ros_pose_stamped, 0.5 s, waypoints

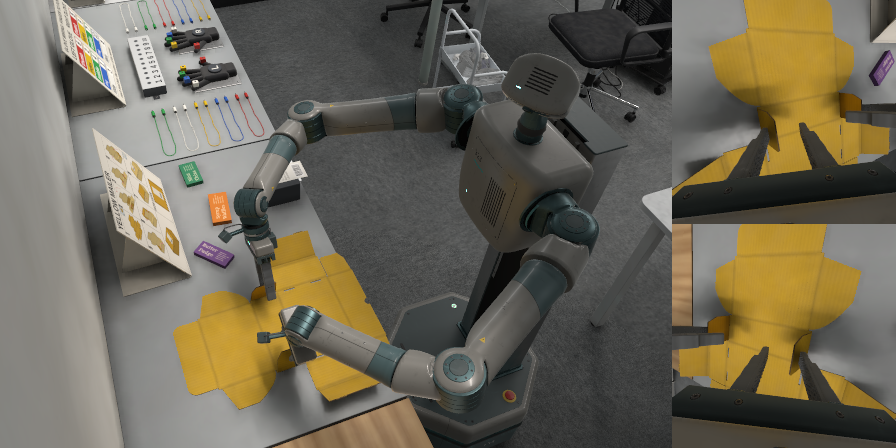R 684 -92 71, -1 39 -92, 2 -92 -39, 56. L 682 88 69, 1 -39 -92, 2 -92 39, 56. Base. Camera 916 844 1427, -27 -60 -75, -93 37 4
right_pose: {position: {x: 0.6836, y: -0.0917, z: 0.0713}, orientation: {x: -0.980, y: -0.010, z: 0.001, w: 0.198}}
right_gripper: {position: 0.0561}
left_pose: {position: {x: 0.6817, y: 0.0884, z: 0.0694}, orientation: {x: 0.980, y: 0.010, z: 0.004, w: 0.198}}
left_gripper: {position: 0.0562}
base: {forward: 0.0000, left: 0.0000, turn_left: 0.000}

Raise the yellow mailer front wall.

right_pose: {position: {x: 0.6280, y: -0.1093, z: 0.0741}, orientation: {x: -0.997, y: -0.011, z: -0.004, w: 0.072}}
right_gripper: {position: 0.0511}
left_pose: {position: {x: 0.6384, y: 0.1003, z: 0.0695}, orientation: {x: 0.997, y: 0.012, z: -0.012, w: 0.071}}
left_gripper: {position: 0.0682}
base: {forward: -0.0001, left: 0.0000, turn_left: 0.000}
